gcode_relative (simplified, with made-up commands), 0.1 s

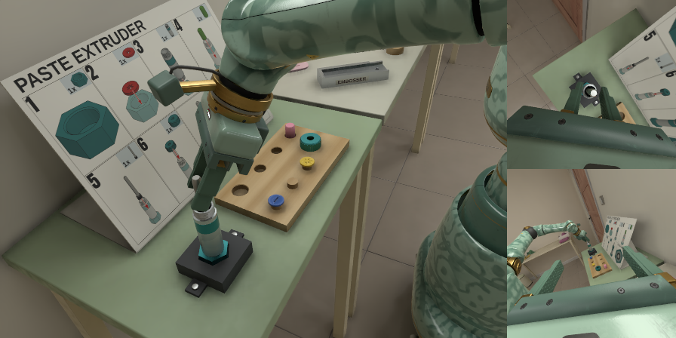R 400 -96 328, 36 93 -7, 92 -37 -16, 110. L 539 540 144, 40 26 -88, 55 -84 0, 31. Base. Camera 316 859 478, 32 -71 -63, -94 -34 -9

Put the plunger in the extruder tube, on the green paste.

T2 G91 G1 X0.0 Y0.0 Z0.0 A0.0 B0.0 C0.0 S32.2
